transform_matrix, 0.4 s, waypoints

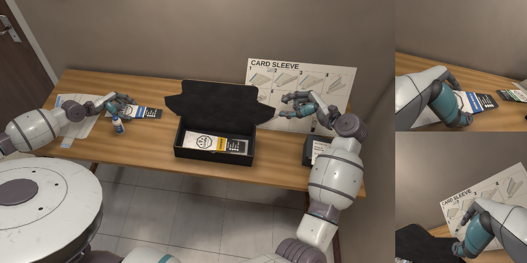R 876 -324 217, -8 88 -46, 100 9 -1, 32, tips 22 21 153, 22 92 154, 8 54 92. L 773 339 14, 23 -77 -59, -96 -27 -2, 44, tips 27 -14 154, 24 -102 155, 9 -56 80. Base. Camera 73 -336 1082, 53 25 -81, 39 -92 -3
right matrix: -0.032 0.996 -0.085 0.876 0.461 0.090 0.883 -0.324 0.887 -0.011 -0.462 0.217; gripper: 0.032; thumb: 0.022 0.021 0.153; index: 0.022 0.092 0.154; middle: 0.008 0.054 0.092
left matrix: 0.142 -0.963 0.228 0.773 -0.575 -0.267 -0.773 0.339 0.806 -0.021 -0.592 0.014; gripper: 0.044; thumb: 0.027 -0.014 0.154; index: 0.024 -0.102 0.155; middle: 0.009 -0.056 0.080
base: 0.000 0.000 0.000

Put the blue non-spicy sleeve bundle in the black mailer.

right matrix: -0.030 0.996 -0.086 0.877 0.462 0.090 0.882 -0.323 0.886 -0.013 -0.463 0.216; gripper: 0.034; index: 0.021 0.096 0.154; middle: 0.008 0.055 0.093
left matrix: 0.158 -0.965 0.211 0.773 -0.574 -0.263 -0.775 0.339 0.803 0.001 -0.595 0.016; gripper: 0.029; thumb: 0.023 -0.033 0.152; index: 0.023 -0.085 0.153
